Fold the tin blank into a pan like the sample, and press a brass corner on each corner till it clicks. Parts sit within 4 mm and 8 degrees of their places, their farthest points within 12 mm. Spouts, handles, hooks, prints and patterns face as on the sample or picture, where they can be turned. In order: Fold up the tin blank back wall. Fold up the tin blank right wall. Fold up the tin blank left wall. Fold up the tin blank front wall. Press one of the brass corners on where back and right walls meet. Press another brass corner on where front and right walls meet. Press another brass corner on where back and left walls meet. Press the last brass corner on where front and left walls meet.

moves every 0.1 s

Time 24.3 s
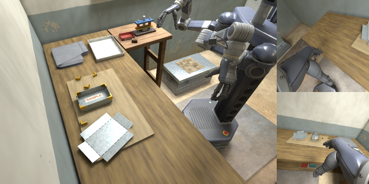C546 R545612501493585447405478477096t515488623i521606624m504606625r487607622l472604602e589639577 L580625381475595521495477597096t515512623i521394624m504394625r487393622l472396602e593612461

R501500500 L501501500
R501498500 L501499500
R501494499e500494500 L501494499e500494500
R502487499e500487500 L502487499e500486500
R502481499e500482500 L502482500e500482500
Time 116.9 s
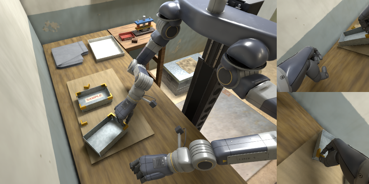C546 R483672362495600497423494437000t515537624i516555626m507545563r490543556l478542551e496656451 L504658303466594498594534507014t518474606i517432608m506456574r490460566l479461559e619595298

R500506502t503514495i502486494
R500504501
R500502500
hold
hold
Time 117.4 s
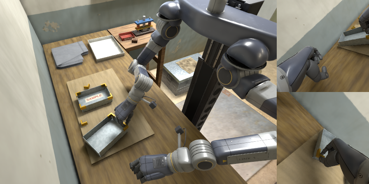C546 R483674362495600497423494437000t515537624i516555625m507545563r490543556l478542551e497656452 L504658303466594498594534507014t518474606i517432608m506456574r490460566l479461559e619595298

hold
R501502501
R501503501t503511497i501490497
R500503502t501504499i500497499
R500502501t500499500i500501500
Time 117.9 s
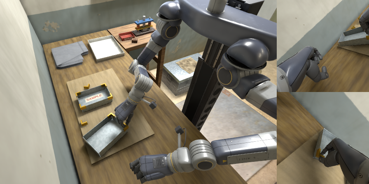C546 R483674362495600497423494437000t515536624i516556626m507545563r490543556l478542551e497657452 L504658303466594498594534507014t518474606i517432608m506456574r490460566l479461559e619595298

R500502501t500498500i500502500
R500500501t500497500i500503500
R500496502t500497500i499504500
R501491501500499499500
R501489500500495499500m500498503r500499504l500498502
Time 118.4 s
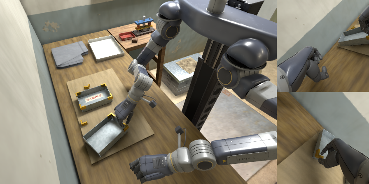C546 R483672362496600497424495435005t514532625i516560626m507545563r490543556l478542551e496656452 L504658303466594498594534507014t518474606i517432608m506456574r490460566l479461559e619595298

R500490500500491500500t501500500i500502500m500499503r500499503l501497503e491494503
R499495500500487500500m500499507r500498506l501498505e491494507
R499499500501484500500m500500505r500499504
R499499499501483500500
R500500499501482499500m500500502r500500502l500500502
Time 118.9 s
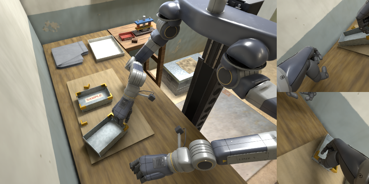C546 R483670361497600498445496417005t515532624i516562626m507544570r490541562l479539556e492654455 L504658303466594498594534507014t518474606i517432608m506456574r490460566l479461559e619595298

R500500499500482499500m500500502r500500502
R499500499500483499500m499500502r500500502l500500502
R499500500501483499500m499500502r500500502l500500502
R500500499501482500500m500500502
R500500499500482500500
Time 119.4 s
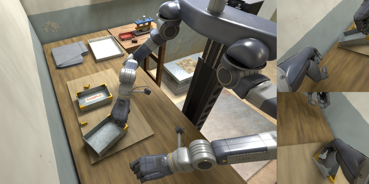C546 R483670360498600499476498403005t515532624i516562626m506543573r490541565l478539559e488651458 L504658303466594498594534507014t518474606i517432608m506456574r490460566l479461559e619595298

R500500499500482499500m500500501r500500501
R499500499501483499500e488489501
R499500499501484500500
R500501500501487500500
R501502500500491499500
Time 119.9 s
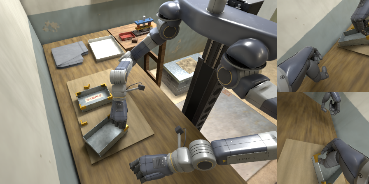C546 R482670359499600500503500400005t515532624i516562626m506543574r490541566l478539559e483646458 L504658303466594498594534507014t518474606i517432608m506456574r490460566l479461559e619595298

R501506501
R501510502500499500500
R502512502
R502516502
R502518502
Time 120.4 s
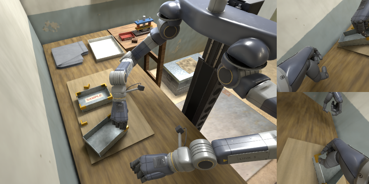C546 R483671359499600499507499400005t515532624i515562625m506543574r490541566l478539559e484646458 L504658303466594498594535507014t518474606i517432608m506456574r490460566l479461559e619595298

R501520502
hold
R499502500500500500500t500499501
hold
hold
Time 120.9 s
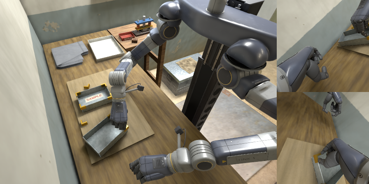C546 R482671359499600499507499400006t515531625i516562626m506543574r490541566l478539559e484647458 L503658302466594498594534507014t518474606i517432608m506456574r490460566l479461559e619595298

hold
Rt500499500
R501502501t500499500
R499496502
R497487504501499499500t500498500i499501500 L500501501
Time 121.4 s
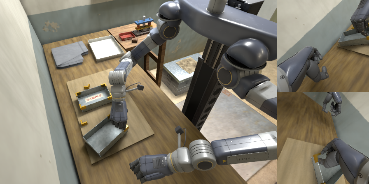C546 R482670359500600499508499400006t515532625i516562626m506543574r490541566l478539559e484646458 L503658303466594498594534507014t518474606i517432608m506456574r490460566l479461559e619595298

R485485506499497500500t500497500i499503500
R470490508496494502500t500498500
R458496511495491503500
R452499512494490504500
R450501512493490504500
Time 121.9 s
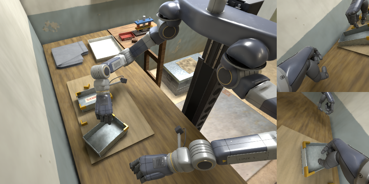C546 R462666364496599491522492403009t515529625i515564626m506544574r490541566l478539559e480642461 L503658303466594498594534507014t518474606i517432608m506456574r490460566l479461559e619595298

R450501512493489504500e491488503
R450501512493489504500e489485499
R450501512493489504500
R455505511494490504500
R460511509495491504500
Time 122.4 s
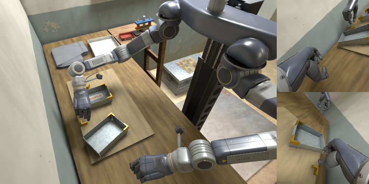C546 R435667369493597477542482411009t515529625i515564626m506544574r490541566l478539559e475635459 L503658303466594498594534507014t518474606i517432608m506456574r490460566l479461559e619595298

R473516507497494503500
R488519504498498502500
R497515502
hold
hold
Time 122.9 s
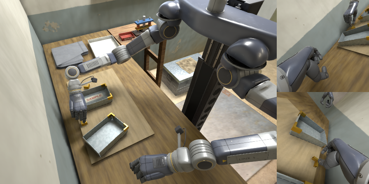C546 R429674370492596474545481413009t515529625i515564626m506544574r490541566l478539559e474634456 L504658303466594498594534507014t518474606i517432608m506456574r490460566l479461559e619595298

R501505501
R500510501
R500514500501499500500
R501515500
R501514501
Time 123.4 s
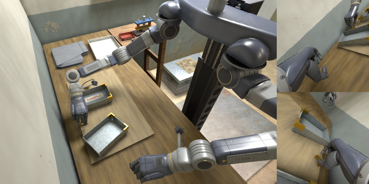C546 R429680370492597475546482413009t515529625i515564626m506544574r490541566l478539559e475635454 L503658303466594498594534507014t518474606i517432608m506456574r490460566l479461559e619595298

R501512501t500506500i500495500
R501507501i501495500
R500503501t500506500i501494500
R500501501t500506500i501494500
Rt500505500i500495500
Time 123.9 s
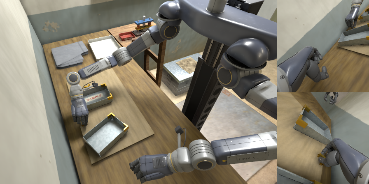C546 R429683370492597475546482413000t515536625i516558626m506544574r490541566l478539559e476636453 L503658303466594498594534507014t518474606i517432608m506456574r490460566l479461559e619595298

Rt500501499i500497499
Rt501506497i501493497m500500499r500500499
R501499501t502512495i502488495m500500497r500500497l501500497
R501497501t502516495i502486495
R501490501i502487495m500500497r500500497
